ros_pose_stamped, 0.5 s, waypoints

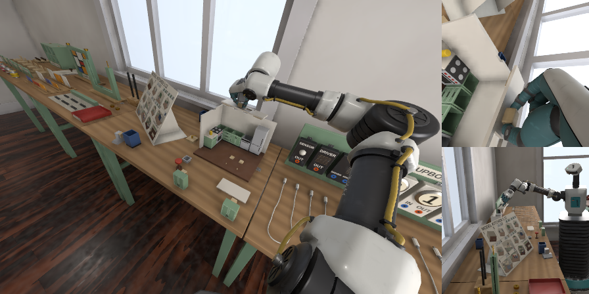R 513 -597 271, 9 -56 -82, 99 11 3, 9, tips 15 30 124, 15 64 125, 7 45 62, -10 42 56, -22 42 51. Base. Head -45 30. Camera 145 -70 503, 51 -61 -61, -70 -71 13
pose: {position: {x: 0.5128, y: -0.5971, z: 0.2708}, orientation: {x: 0.638, y: 0.709, z: -0.189, w: 0.231}}
gripper: {position: 0.0094}
thumb: {thumb_x: 0.0153, thumb_y: 0.0299, thumb_z: 0.1237}
index: {index_x: 0.0153, index_y: 0.0637, index_z: 0.1249}
middle: {middle_x: 0.0067, middle_y: 0.0448, middle_z: 0.0623}
ring: {ring_x: -0.0104, ring_y: 0.0421, ring_z: 0.0560}
little: {little_x: -0.0219, little_y: 0.0417, little_z: 0.0512}
base: {forward: 0.0000, left: 0.0000, turn_left: 0.000}
head: {pan: -0.787, tilt: 0.523}

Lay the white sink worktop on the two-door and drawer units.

pose: {position: {x: 0.5621, y: -0.6394, z: 0.1649}, orientation: {x: 0.594, y: 0.744, z: -0.181, w: 0.248}}
gripper: {position: 0.0000}
thumb: {thumb_x: 0.0162, thumb_y: 0.0419, thumb_z: 0.1202}
index: {index_x: 0.0173, index_y: 0.0507, index_z: 0.1210}
middle: {middle_x: 0.0067, middle_y: 0.0448, middle_z: 0.0622}
ring: {ring_x: -0.0101, ring_y: 0.0420, ring_z: 0.0561}
little: {little_x: -0.0214, little_y: 0.0412, little_z: 0.0515}
base: {forward: -0.0001, left: 0.0001, turn_left: 0.000}
